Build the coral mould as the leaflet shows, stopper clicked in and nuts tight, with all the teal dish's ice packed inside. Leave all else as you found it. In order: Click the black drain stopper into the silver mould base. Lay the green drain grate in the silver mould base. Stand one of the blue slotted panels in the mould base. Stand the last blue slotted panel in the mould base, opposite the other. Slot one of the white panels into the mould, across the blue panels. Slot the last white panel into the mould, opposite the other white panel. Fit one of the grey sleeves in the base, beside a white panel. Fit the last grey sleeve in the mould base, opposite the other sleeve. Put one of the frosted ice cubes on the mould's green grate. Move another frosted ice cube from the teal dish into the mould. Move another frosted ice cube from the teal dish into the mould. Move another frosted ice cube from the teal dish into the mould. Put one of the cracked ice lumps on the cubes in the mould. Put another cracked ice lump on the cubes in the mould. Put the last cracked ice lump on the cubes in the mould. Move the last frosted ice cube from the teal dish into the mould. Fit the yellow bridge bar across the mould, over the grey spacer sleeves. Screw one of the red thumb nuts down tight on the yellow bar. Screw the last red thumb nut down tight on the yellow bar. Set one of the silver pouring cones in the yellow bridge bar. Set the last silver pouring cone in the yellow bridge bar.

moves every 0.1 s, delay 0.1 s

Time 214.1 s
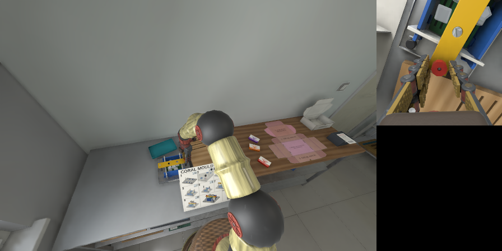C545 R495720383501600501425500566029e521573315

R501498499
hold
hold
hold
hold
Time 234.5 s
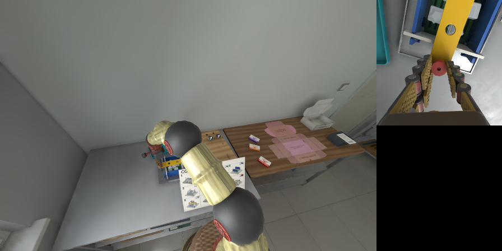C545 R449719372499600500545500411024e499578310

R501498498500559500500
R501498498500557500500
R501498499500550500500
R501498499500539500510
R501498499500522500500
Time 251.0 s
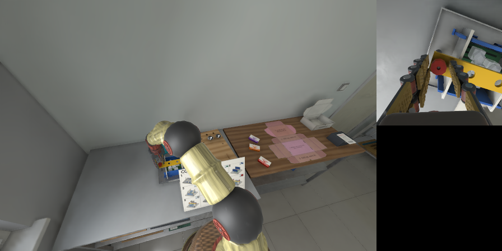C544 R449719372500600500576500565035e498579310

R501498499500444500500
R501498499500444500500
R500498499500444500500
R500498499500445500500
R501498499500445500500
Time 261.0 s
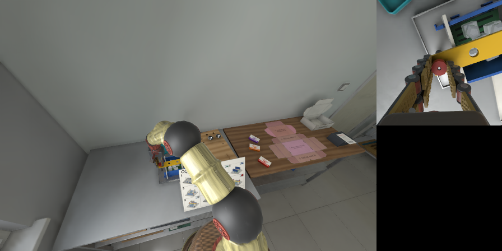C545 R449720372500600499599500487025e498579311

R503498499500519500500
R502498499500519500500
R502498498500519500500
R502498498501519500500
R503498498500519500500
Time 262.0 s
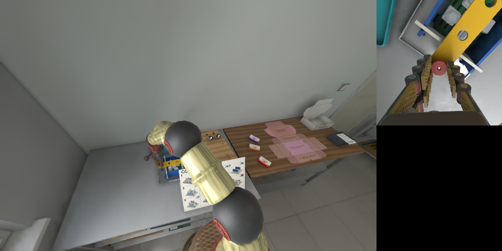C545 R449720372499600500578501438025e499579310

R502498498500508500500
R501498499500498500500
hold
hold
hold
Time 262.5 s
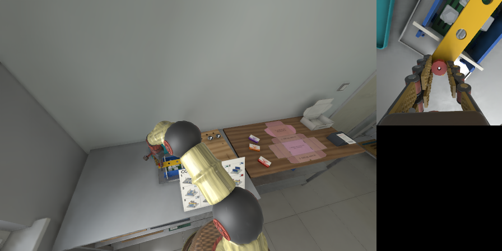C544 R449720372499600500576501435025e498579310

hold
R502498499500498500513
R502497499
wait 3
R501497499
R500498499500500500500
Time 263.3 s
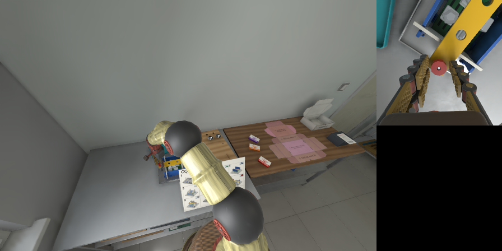C544 R449719372499600500577501436038e498579310

hold
hold
hold
R502492499
R502486499
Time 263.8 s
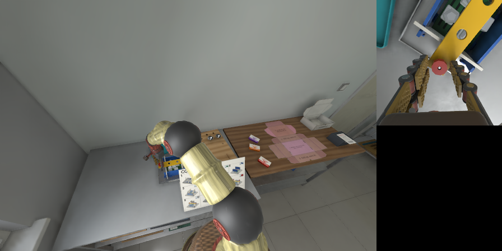C545 R449719372499600500577501436038e498579310

R502478499
R505477501500500500526
R514483508
R525493516
R539499526
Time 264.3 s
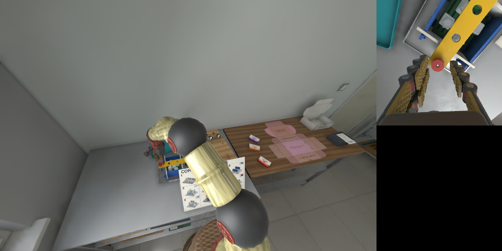C544 R453711375499600500577501436038e502574309

R549500534
R556500538
R558501538
R557502538
R557504539501499499500
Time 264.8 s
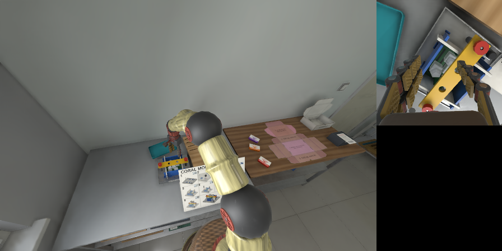C545 R479712394499600499577501436064e513576317

R557506539
R557507539
R558508539
R558509539
R558509539
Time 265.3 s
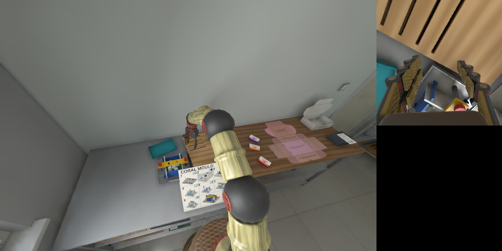C545 R510716415499600499577500437064e527584330

R557509539
R556509539
R554509537501499499500
R548508533
R540506527
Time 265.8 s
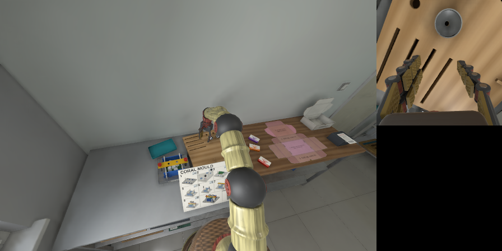C545 R539722436499600499578500437064e542598342

R529504519
R519503512
R510501506
R504501502
hold
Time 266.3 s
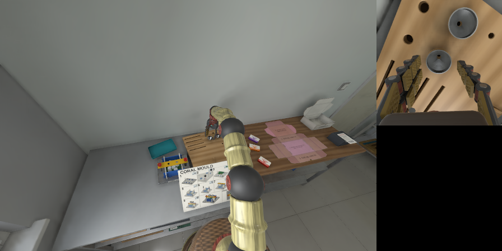C545 R550725443500600499578500437064e549609348

hold
hold
hold
hold
R498498498
hold
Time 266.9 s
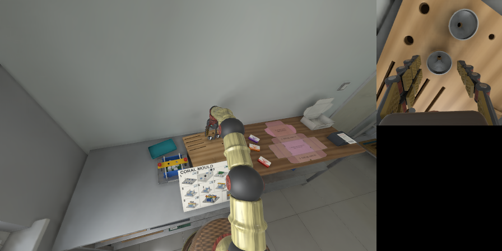C545 R550725444500600500578500437064e549609348

hold
hold
R502501499
R502505500
R502511499
R501515499500500500476
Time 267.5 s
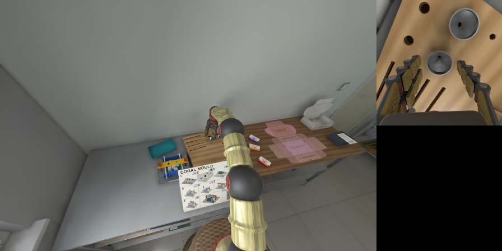C545 R550727444500600500578500437064e549610349

R500513498
R500506498
R500501498
hold
hold
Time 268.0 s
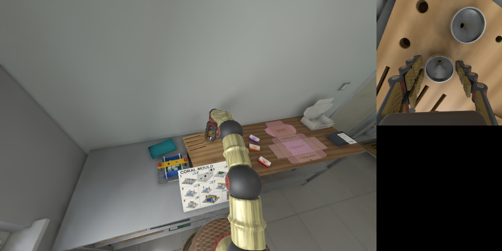C545 R551732444500600500578500437054e549614349

hold
hold
hold
R500494499500500500490
R500488499
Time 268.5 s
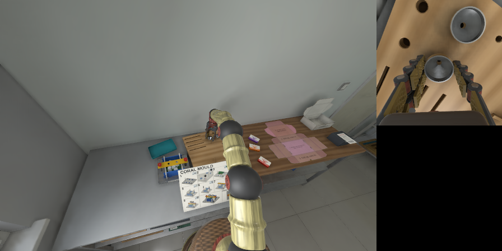C545 R550732444500600500578500437047e549614350

R500475498
R499462497
R493453493
R485453487
R473462477
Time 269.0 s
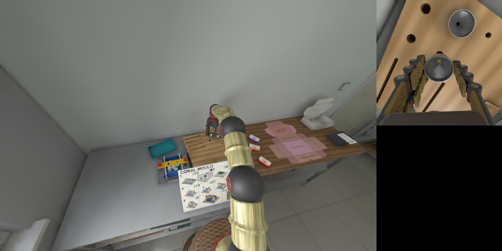C545 R549718443500600500578500437047e548604346

R462473468
R453486462
R450494460
R449499458
R450498458
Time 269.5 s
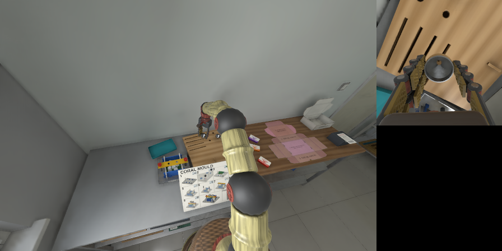C545 R529707427501600500578500437047e538585335

R450498458
R450498458500500501500
R450498458
R450498459
R451498459
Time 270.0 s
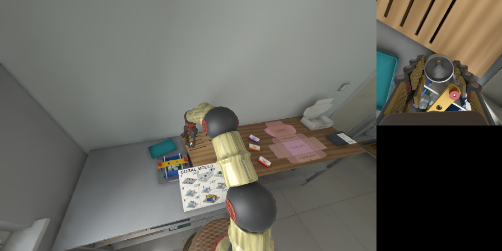C545 R502707405500600501578500437047e525575322

R451499459
R452499460
R455500463
R463502468
R470503475
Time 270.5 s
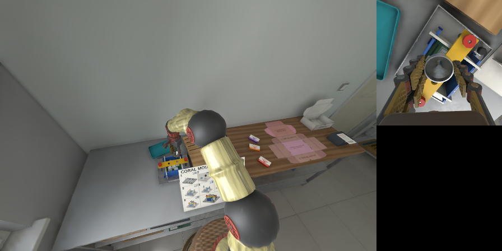C545 R476707385500600501578500437047e514570312

R479504482
R487504488
R494503493
R498501497
R500500498
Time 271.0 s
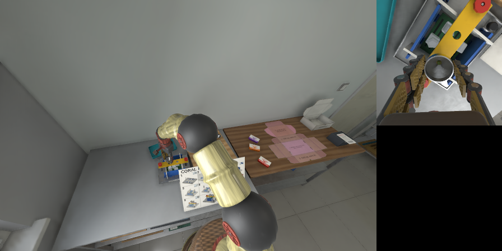C544 R465710376500600500578500437047e508571309

hold
hold
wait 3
R502498500
hold
hold
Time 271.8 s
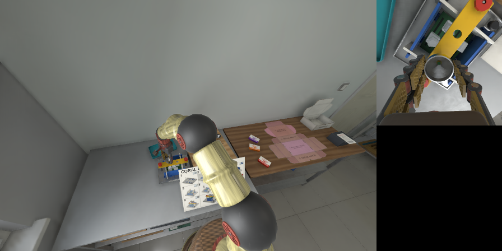C544 R465710376500600500578501437047e508571309

R502498499
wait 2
R501500499
R502502500
R502504500
R501504499
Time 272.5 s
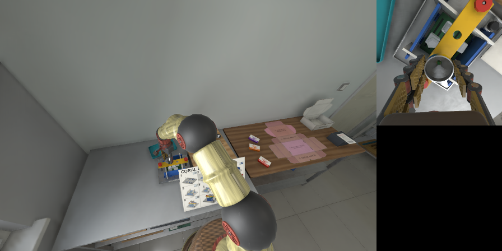C544 R465711376500600500578500437047e508572309

R501504498
R501503499
R502503499
R502504499
R501504499
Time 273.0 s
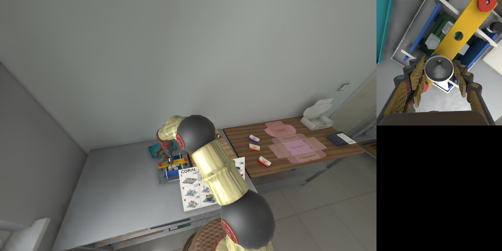C544 R465714376500600500578501437047e507573310

R501503499
R501501499
hold
hold
R501499499500500500513
R501498499
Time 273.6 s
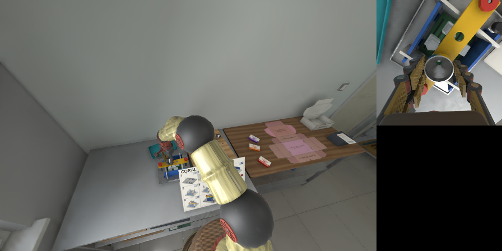C544 R465716376500600501578501437047e507574311

hold
hold
hold
hold
hold
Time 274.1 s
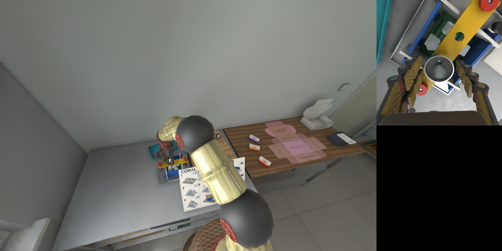C545 R465716376500600500578500437060e507574311

hold
R501493499
R502487499
R502478499
R503474499500500500504
R509479505
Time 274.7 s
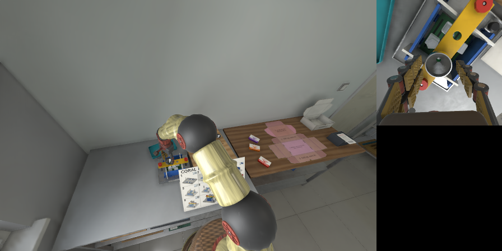C545 R465710376500600500578501437060e508572309

R518489511
R531497521
R542499530
R551500534
R555501536
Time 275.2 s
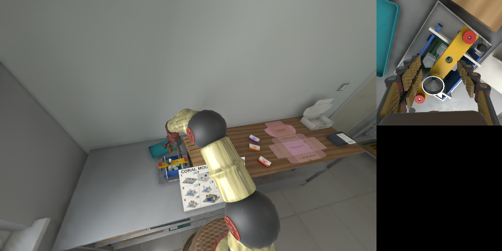C544 R480707387499600500578500437064e515570312

R556502536
R555504536
R555506537
R555508538
R555510538
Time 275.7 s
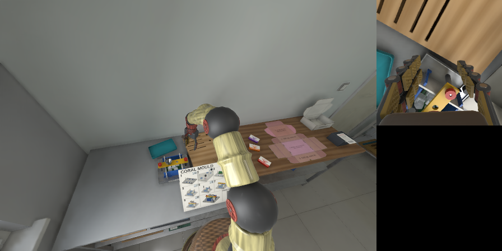C545 R511710409499600500578500437064e530578326

R555511538
R556511537
R556512537
R555512537
R554512537
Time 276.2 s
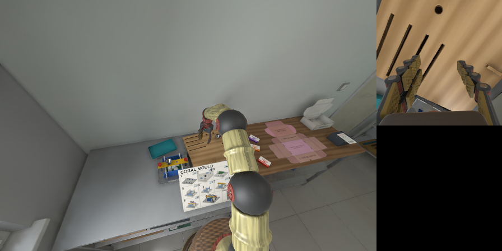C545 R538716427499600500578500437064e541589336

R553511537
R550511535
R543509529
R535507523
R524505516
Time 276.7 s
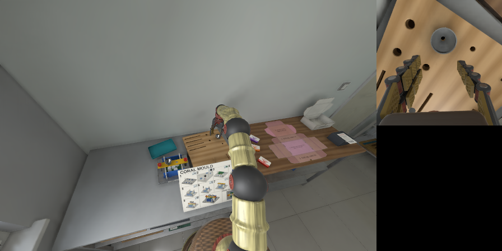C545 R563723445499600499578500437064e554608347

R515504510
R507502505
R503500502
hold
hold
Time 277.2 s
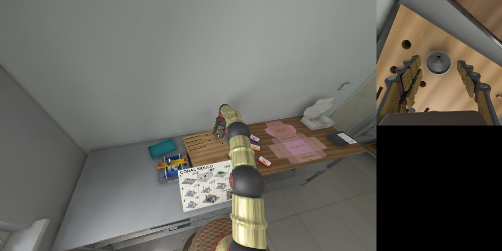C545 R570725450500600500578500437064e559617351

hold
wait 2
R498499497
R497498497
hold
hold
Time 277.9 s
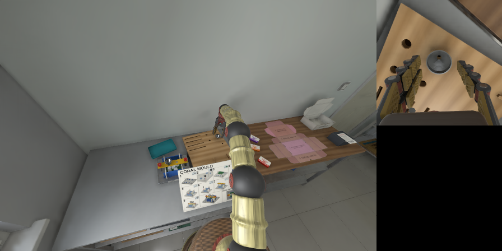C545 R569725450500600500578500437064e558617351

hold
R500501499
R501505500
R501511499
R500515499500500500476
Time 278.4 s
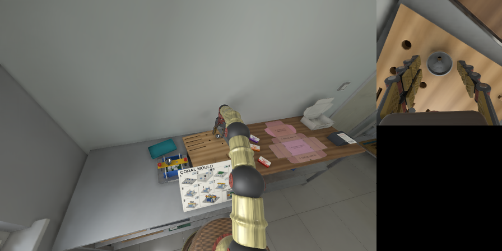C545 R569727450500600500578500437064e558618351

R499513498
R499507498
hold
hold
hold
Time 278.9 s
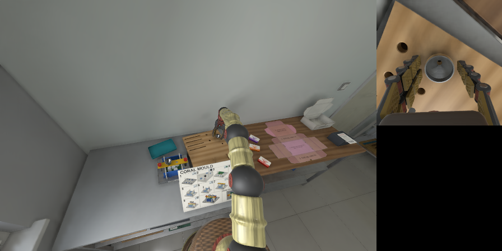C545 R569732450500600500578500437064e559622352

hold
hold
hold
hold
R500494498
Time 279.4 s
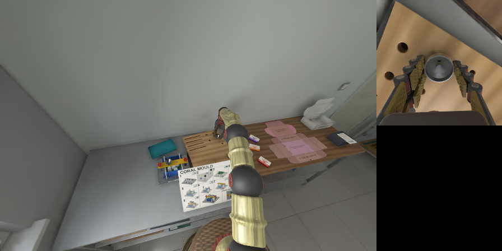C545 R569732450500600500578500437048e559622352

R500488498
R499473498500500500490
R497460497
R491451492500501500500
R483450485500502500500
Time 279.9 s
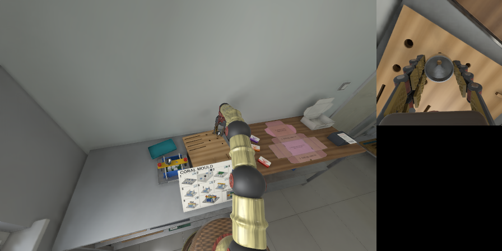C545 R569720449500600500578500437047e558615350

R470455475500503500500
R459464466499505500500
R450479460499506500500
R447490458499506500500
R447498457499505500500
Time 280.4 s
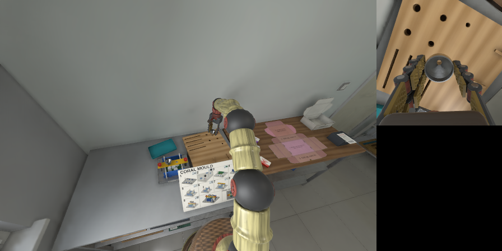C545 R549703435500600501572501431047e549590339

R448499458499505501500
R448499457499506501500
R448498457499506501500
R448498457499506500500
R448498457499506500500
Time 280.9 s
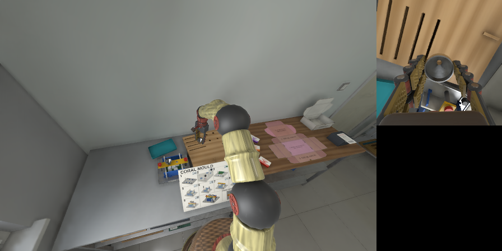C545 R521703413500600501565501424047e536576326

R448499457499506501500
R449499458500506501500
R451501459500506501500
R453503461499505501500
R460506466499504501500
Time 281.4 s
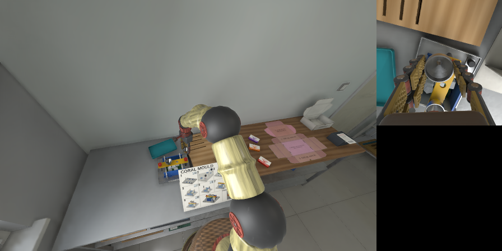C545 R494704391501600501556501417047e524568314

R468508473500504501500
R478509481
R486509488499502501500
R493507493
R497505496
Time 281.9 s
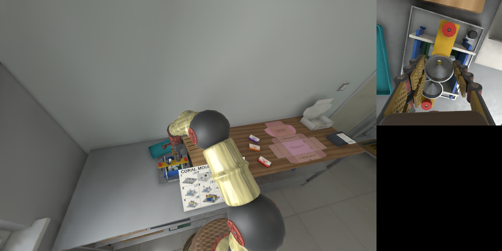C544 R480709380500600500551500414047e516569310

R499502497
R501500498
hold
hold
hold
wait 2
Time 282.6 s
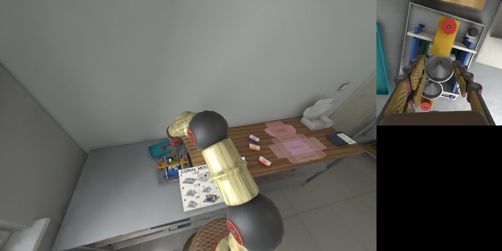C545 R479710379500600500551500414047e515569310

R503498499
hold
hold
hold
R501499500
R501501500
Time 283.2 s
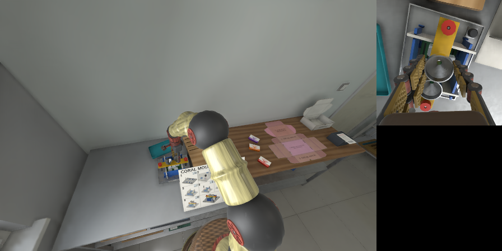C544 R480710380500600500551500414047e515569310

R502503500
R502504499
R501504499
R501503499
R501503499
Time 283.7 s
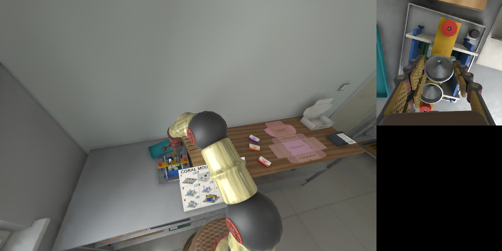C545 R480713380500600500551500414047e515570311

R501503499
R501504499
R501504499
R502503499
hold
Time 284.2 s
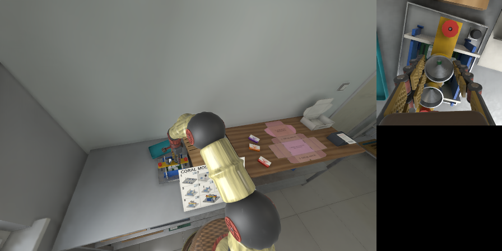C545 R480716380500600500551500414047e514572312

hold
R501499499
hold
R501499499500500500512
hold
hold
R501498499
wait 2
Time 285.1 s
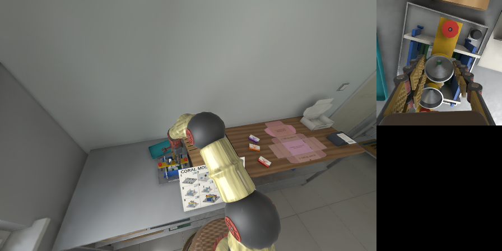C544 R480716380500600500551500414049e514572313

hold
hold
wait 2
R501495499
R501489499
R501475499
